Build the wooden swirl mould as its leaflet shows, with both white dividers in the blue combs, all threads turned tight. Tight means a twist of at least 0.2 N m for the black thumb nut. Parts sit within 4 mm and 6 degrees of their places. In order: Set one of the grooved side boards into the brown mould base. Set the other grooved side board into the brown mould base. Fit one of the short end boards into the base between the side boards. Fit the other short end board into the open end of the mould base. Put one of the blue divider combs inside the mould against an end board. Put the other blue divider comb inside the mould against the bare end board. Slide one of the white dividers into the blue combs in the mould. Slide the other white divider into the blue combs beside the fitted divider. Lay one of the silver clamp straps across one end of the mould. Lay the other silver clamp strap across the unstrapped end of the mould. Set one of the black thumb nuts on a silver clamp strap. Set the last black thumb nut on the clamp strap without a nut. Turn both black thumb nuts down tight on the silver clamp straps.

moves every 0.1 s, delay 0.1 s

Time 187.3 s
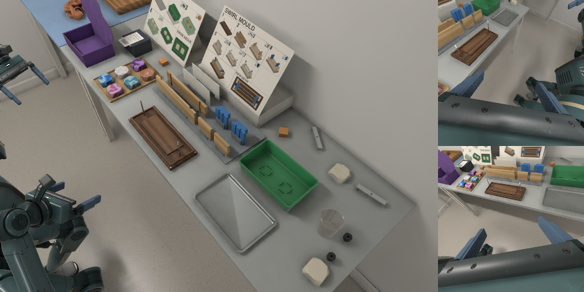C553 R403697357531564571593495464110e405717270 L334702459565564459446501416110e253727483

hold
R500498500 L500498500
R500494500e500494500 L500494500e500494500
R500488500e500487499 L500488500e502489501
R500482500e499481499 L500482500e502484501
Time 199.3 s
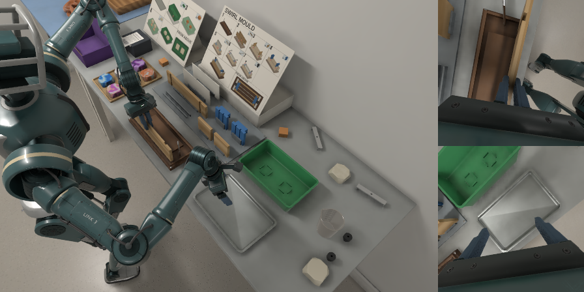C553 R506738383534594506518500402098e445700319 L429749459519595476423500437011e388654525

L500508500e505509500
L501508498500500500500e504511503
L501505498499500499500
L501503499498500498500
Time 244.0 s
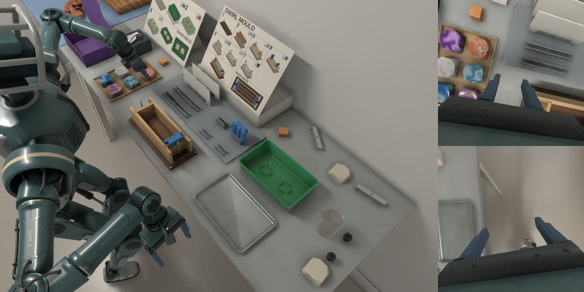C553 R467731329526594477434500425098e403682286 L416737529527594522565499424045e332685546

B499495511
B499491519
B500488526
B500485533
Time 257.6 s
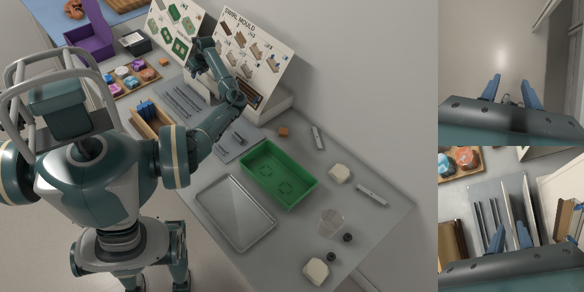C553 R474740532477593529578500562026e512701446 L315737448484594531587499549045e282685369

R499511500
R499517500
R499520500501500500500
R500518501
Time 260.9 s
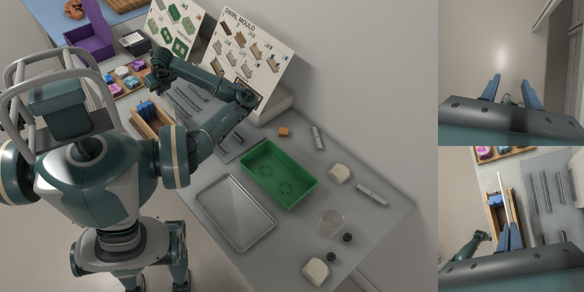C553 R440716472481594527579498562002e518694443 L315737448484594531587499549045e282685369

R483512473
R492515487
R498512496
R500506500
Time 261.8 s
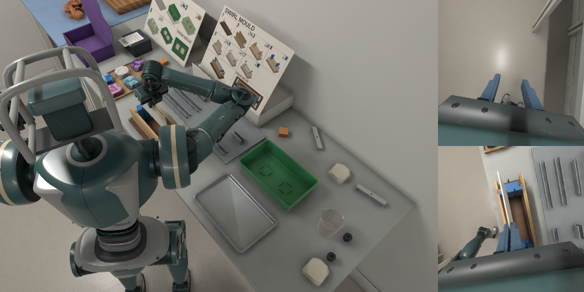C553 R436722465480595526578499562002e516696444 L315737448484594531587499549045e282685369

R501508499
R500510500
R499508501
R498505502501500501500
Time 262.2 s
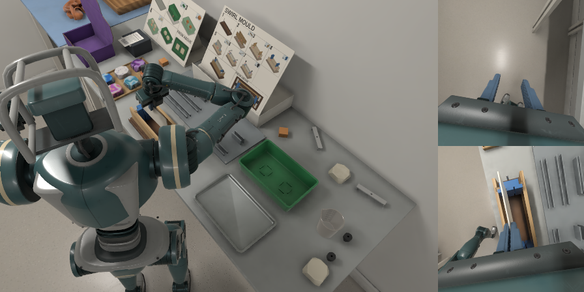C553 R436726465481595525578499563002e517698443 L315737448484594531587499549045e282685369

R499504501502500502500
R501506499503500502500
R502511498503500502500
R502516497
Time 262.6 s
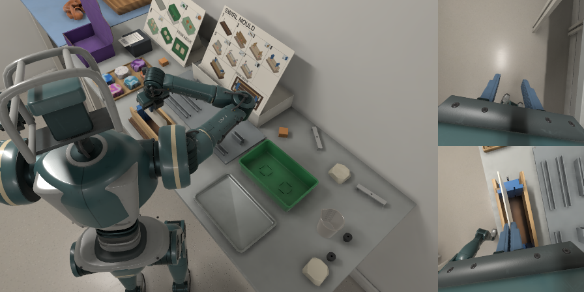C553 R436729465478593529578499563002e519700441 L315737448484594531587499549045e282685369

R501520498501500501500
R501521499
R501522500
R500522500
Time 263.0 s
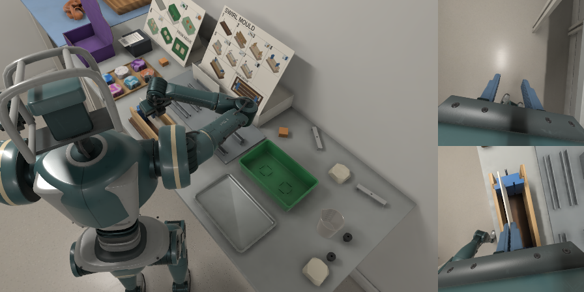C553 R436738464477593529578499563002e521704438 L315737448484594531587499549045e282685369

R500522500
R500521500
R500515500500501500500
R500508500
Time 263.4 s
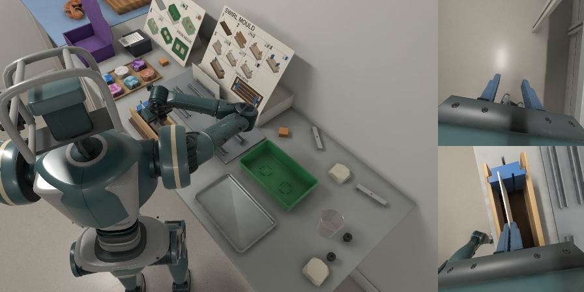C553 R436746464478593530578499562002e521708437 L315737448484594531587499549045e282685369

R500503500
R500501500
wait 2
R500501500500500500512
hold
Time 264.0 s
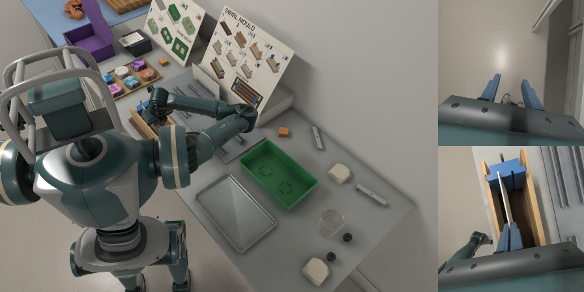C553 R436747464478593530578499562002e521708437 L315737448484594531587499549045e282685369

hold
hold
R500496500
R500489500
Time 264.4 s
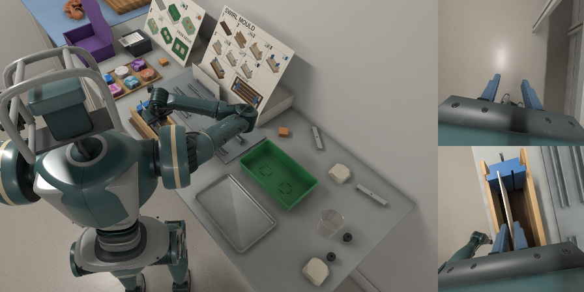C553 R436747464478593530578499562014e521708437 L315737448484594531587499549045e282685369

R500479500
R501468501
R508467512500500500512
R518477528
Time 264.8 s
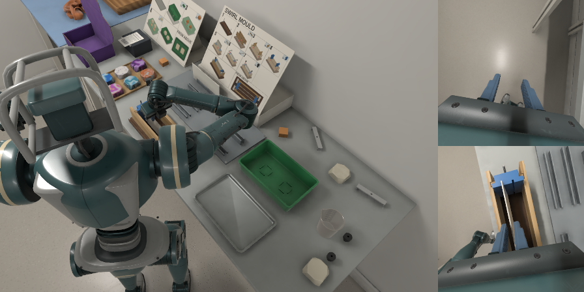C553 R437735466478593530578499562016e521703438 L315737448484594531587499549045e282685369

R526489541
R530496547
R531499547
R531500547501500500500
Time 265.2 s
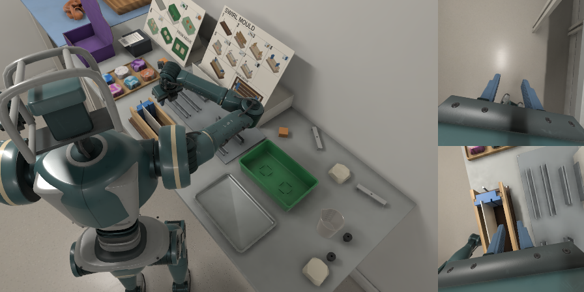C553 R449732485477593529578499562026e526701435 L315737448484594531587499549045e282685369

R531500547
R531500547
R530499546
R530499547
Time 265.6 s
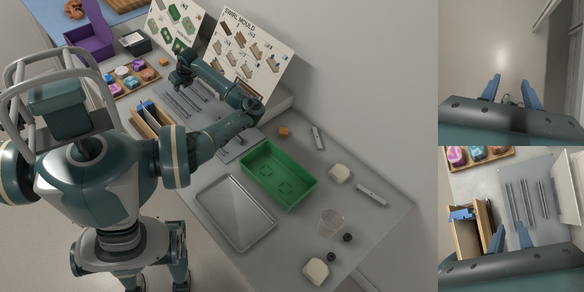C553 R462731505477593530578500562026e525700436 L315737448484594531587499549045e282685369

R529499547
R529500546
R529500546
R530500547
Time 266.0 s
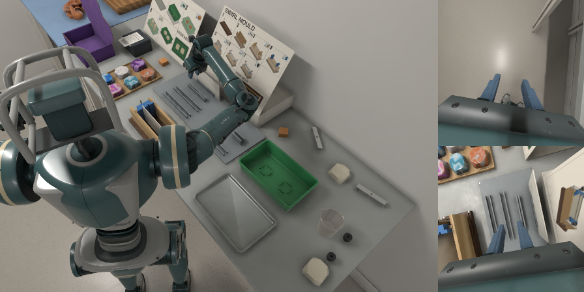C553 R475731525476592530578500562026e518698442 L315737448484594531587499549045e282685369

R526506542
R520516534
R513521522
R506519510
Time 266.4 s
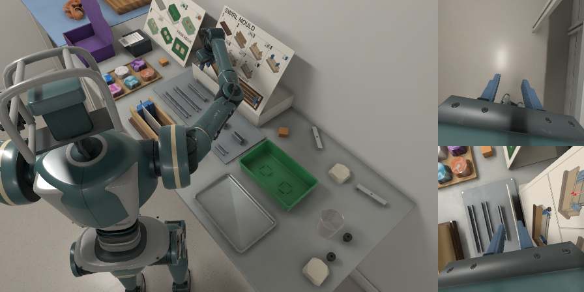C553 R485735540476592531578500562026e506696450 L315737448484594531587499549045e282685369

R501514502
R500507500501500500500
hold
hold
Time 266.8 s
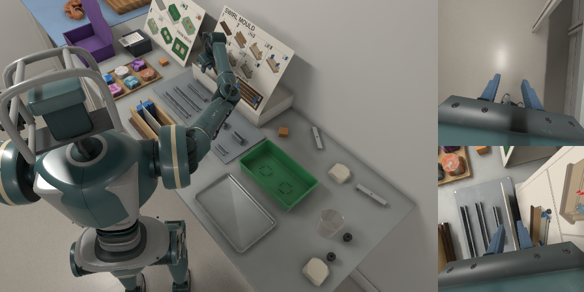C553 R485739541476592531578499562026e506697450 L315737448484594531587499549045e282685369

hold
R499505500
R499511500499500500500
R499517499
R499521499
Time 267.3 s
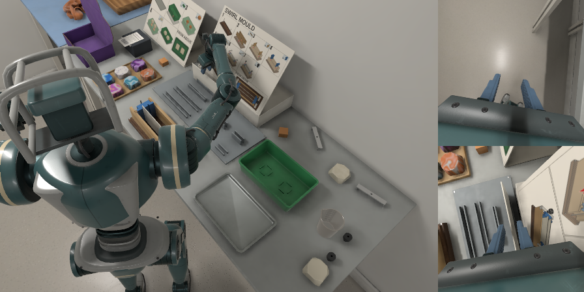C553 R485742541476592531578499562026e505699450 L315737448484594531587499549045e282685369

R499519500
R499514500
hold
R500502500
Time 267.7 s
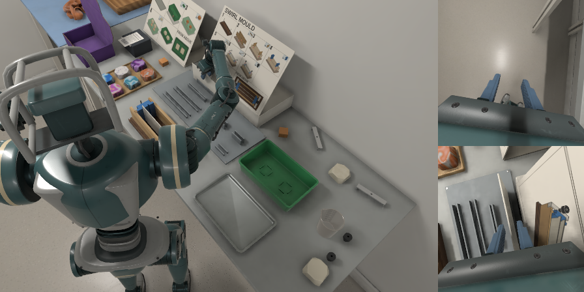C553 R484749541476592531578499562026e504702449 L315737448484594531587499549045e282685369

hold
R500500500
R500500500500500500474
hold
hold
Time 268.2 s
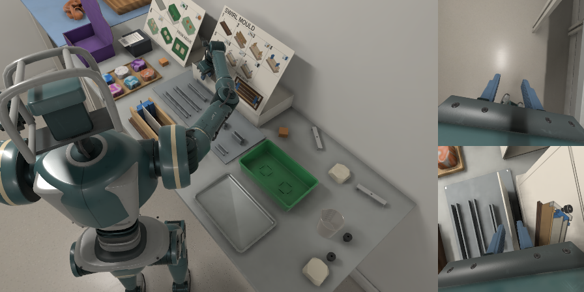C553 R484749541476592531578499562019e504702449 L315737448484594531587499549045e282685369

hold
hold
hold
R499498500
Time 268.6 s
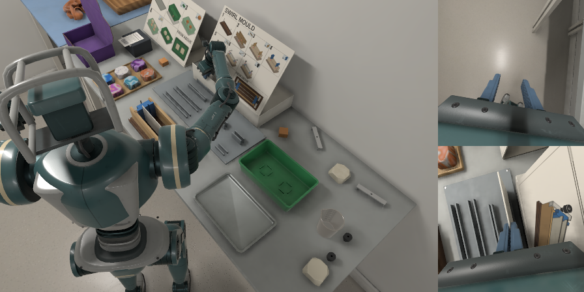C553 R485749541477592531578499562002e504702449 L315737448484594531587499549045e282685369

R499493500
R499486499
R498473497
R496463494
